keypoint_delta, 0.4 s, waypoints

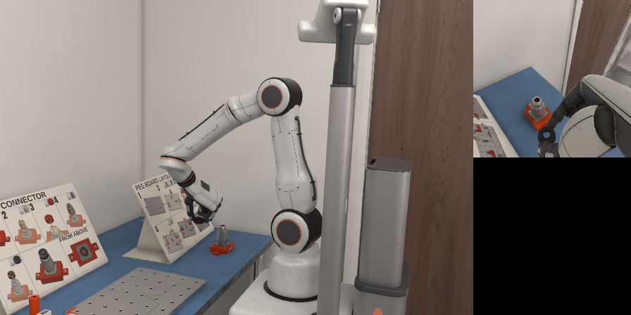R -116 464 1589, -21 86 46, 97 14 18, 14, tips 22 42 177, 21 90 178, 10 64 89, -15 61 80, -31 60 72. Base. Camera 614, 0 15 99, 100 -3 0

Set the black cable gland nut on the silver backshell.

R566504559517497512490489512t502520494i503480494m500500500r500500500l501499500 B500500500
